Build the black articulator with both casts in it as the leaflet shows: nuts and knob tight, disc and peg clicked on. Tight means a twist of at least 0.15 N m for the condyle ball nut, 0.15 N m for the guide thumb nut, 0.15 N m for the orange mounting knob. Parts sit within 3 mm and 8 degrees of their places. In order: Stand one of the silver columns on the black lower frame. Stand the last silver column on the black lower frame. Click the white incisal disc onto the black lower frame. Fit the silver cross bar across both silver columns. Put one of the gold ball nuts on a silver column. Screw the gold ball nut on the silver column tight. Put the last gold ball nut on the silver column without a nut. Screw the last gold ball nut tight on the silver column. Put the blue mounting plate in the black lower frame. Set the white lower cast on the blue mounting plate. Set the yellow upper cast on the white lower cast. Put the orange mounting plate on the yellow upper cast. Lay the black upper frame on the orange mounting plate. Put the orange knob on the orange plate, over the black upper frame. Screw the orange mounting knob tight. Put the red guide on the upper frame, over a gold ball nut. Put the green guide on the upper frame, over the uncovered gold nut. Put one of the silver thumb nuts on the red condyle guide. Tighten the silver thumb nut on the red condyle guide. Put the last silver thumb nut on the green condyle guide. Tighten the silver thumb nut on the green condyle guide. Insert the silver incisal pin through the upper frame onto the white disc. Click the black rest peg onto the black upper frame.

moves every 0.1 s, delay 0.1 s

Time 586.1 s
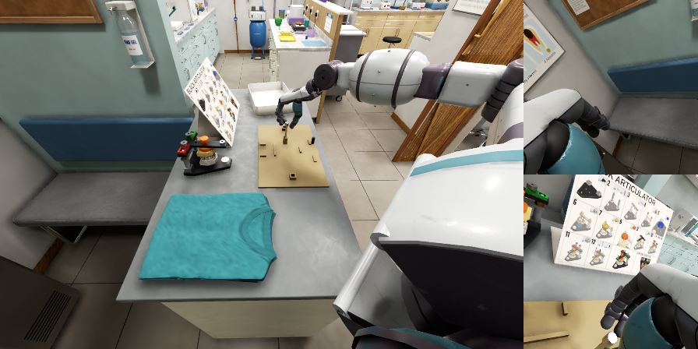C546 R530616438495600504421494561025t521536653i533580654m509581654e635543343 L362528300500600501573501432119t522514652i530370654m506370654e359547196 E453545

hold
hold
hold
Rt500504500i500497500m500497500
Rt500506500i500496500m500496500
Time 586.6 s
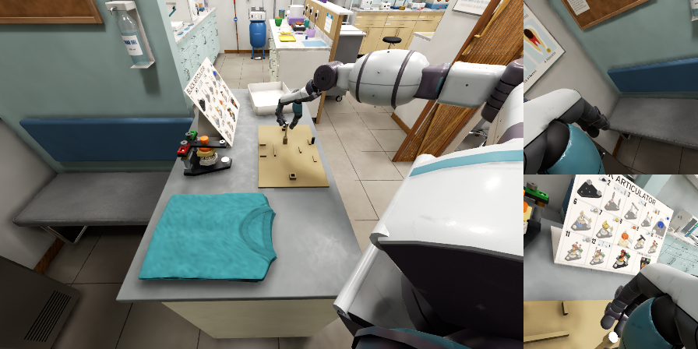C545 R530616438495600504421494561024t521536653i533580654m509581654e635543343 L362528300500600501573501432119t522514652i530370654m506370654e359547196 E453545

Ri500496500m500496500
Rt500505500i500496500m500496500
Rt500505500i500496500m500496500
Rt500505500i500495500m500496500
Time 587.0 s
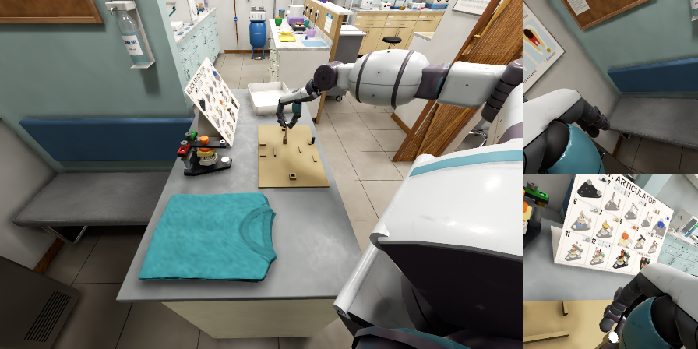C545 R530616438495600504421494561012t522542653i533575654m509575654e635543343 L362528300500600501573501432119t522514652i530370654m506370654e359547197 E453545

Rt500505500i500495500m500496500
Rt500501499i501500500m500501500
Rt500505498i500499499m500499499
Rt501510496i499497498m500496498
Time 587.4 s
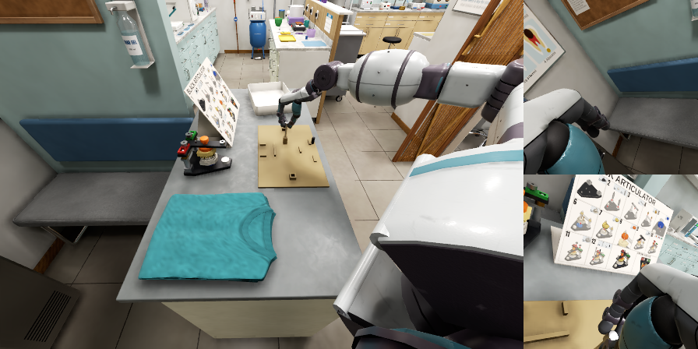C545 R531616438495600504421494561008t521545654i534573655m509574654e635543343 L362528300500600501573501432119t522514652i530370654m506370654e359547197 E453545

Rt501512496i499495498m499494497
Rt501510497
hold
Rm500496499
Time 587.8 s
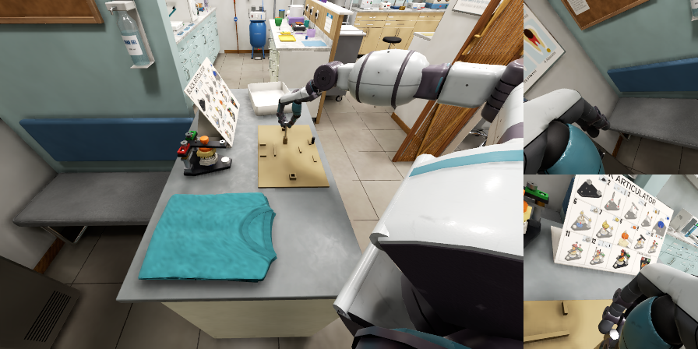C545 R531616438495600504421494561005t522547652i534572654m508572653e635543343 L362528300500600501573501432119t522514652i530370654m506370654e359547196 E453545

Ri498495498
hold
hold
R500489500
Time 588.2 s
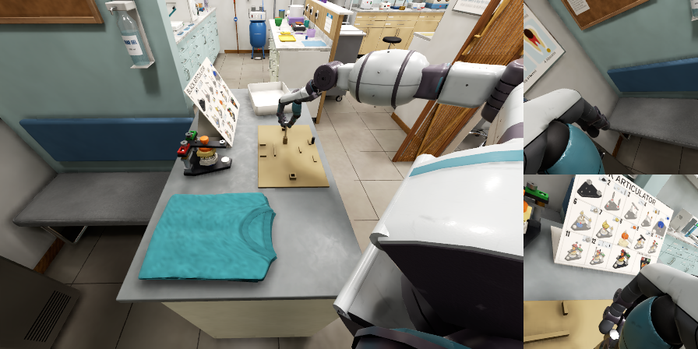C545 R531616438495600504421494561005t521547652i533572654m509572654e635543343 L362528300500600501573501432119t522514652i530370654m506370654e359547196 E453545

R498477499
R490469494500498500500
R479470488500495500500
R465474481500492500500
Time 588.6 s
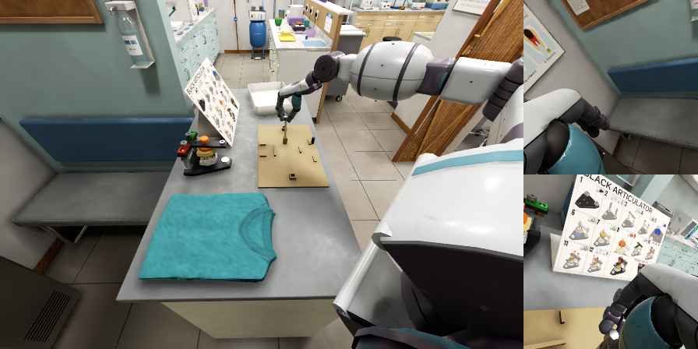C545 R528608437495600504420494559005t521547652i533573654m509572654e635542343 L362528300500600501573501432119t522514652i530370654m506370654e359547197 E453545

R456479476499490500500
R450483473499488500500
R450482473499488500500
R450482472499488500500
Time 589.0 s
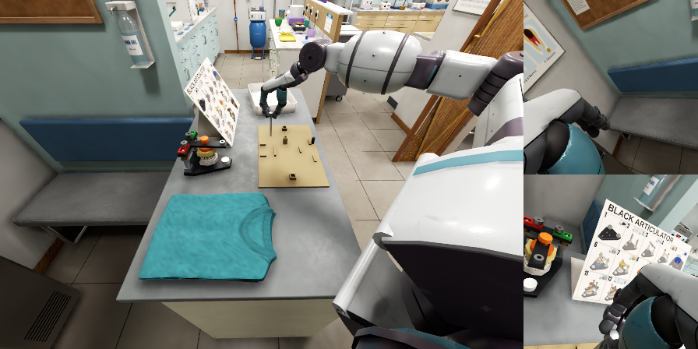C545 R511599427494600503412494547005t521547652i533572654m509572654e630542347 L362528300500600501573500432119t522514652i530370654m506370654e359547196 E453545

R452481472499488500500
R451481472499488500500e475498520
R451482473499488501500e473495520
R451482473499489501500
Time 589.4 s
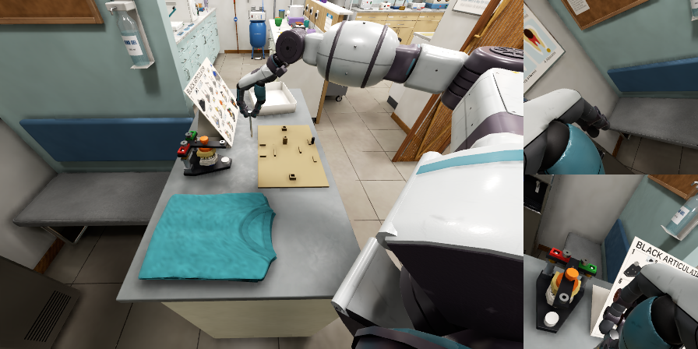C545 R491592416494600501405494532005t521547652i533572654m509572654e621543355 L362528300500600501573501432119t522514652i530370654m506370654e359547197 E453545

R454484474499489500500
R459485477499490500500
R466487481500492500500
R476492487500494500500
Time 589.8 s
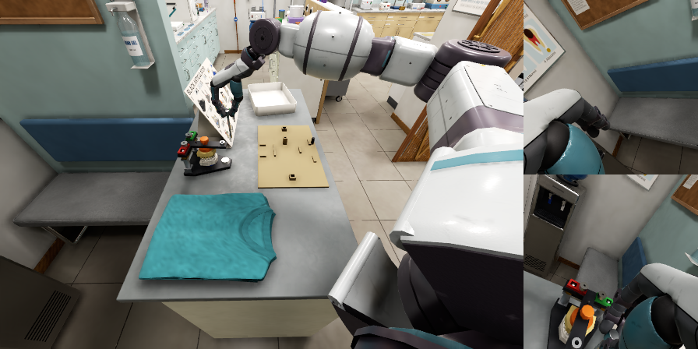C545 R473586406494600499402494518005t521547652i533572654m509572654e609541362 L362529300500600501573500432119t522514652i530370654m506370654e359547196 E453545

R484497491499496500500
R493500496499498501500
hold
R500500500
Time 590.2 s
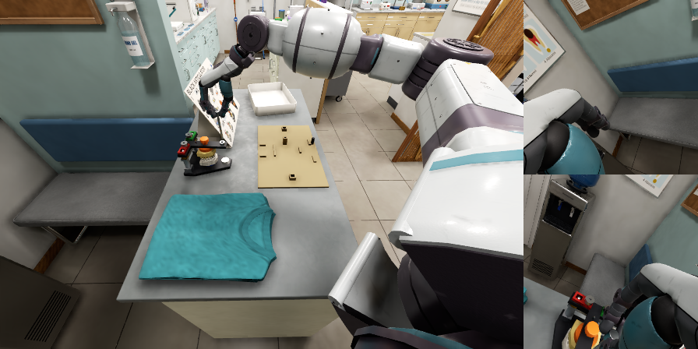C545 R467585402494600498401494513005t521547652i533572654m509572654e603541366 L362529300500600501573500432119t522514652i530370654m506370654e359547196 E453545

hold
hold
R500501500501500500500
R501503500502500501500
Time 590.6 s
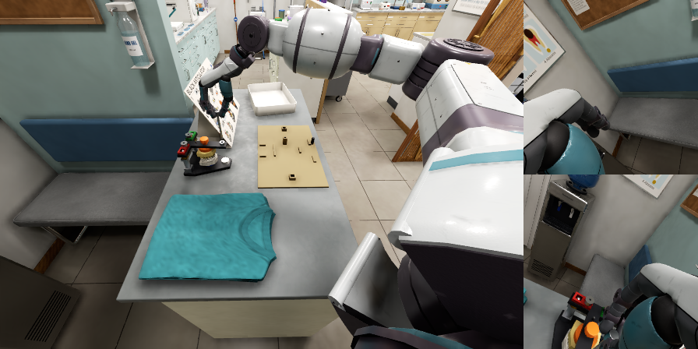C545 R467585402494600498401494513005t521547652i533572654m509572654e603541365 L362529300500600501573501432119t522514652i530370654m506370654e359547196 E453545

R501505500502500502500
R501506500502500503500
R501506500502500503500
R501505500
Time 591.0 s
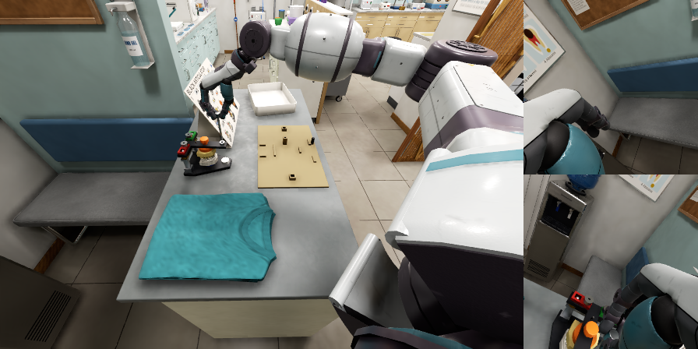C545 R467587402491600501401491513005t521547652i533572654m509572654e605542365 L362529300500600501573501432119t522514652i530370654m506370654e359547196 E453545

R500504500
hold
R500503500
R500503500
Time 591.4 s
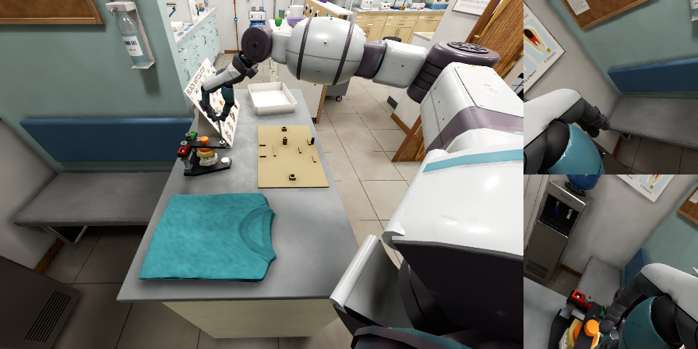C545 R467588402490599502401490513005t521547652i533572654m509572654e606542364 L362529300500600501573501432119t522514652i530370654m506370654e359547196 E453545

R500505500e500497500
R500506499
R500505500
R500505500
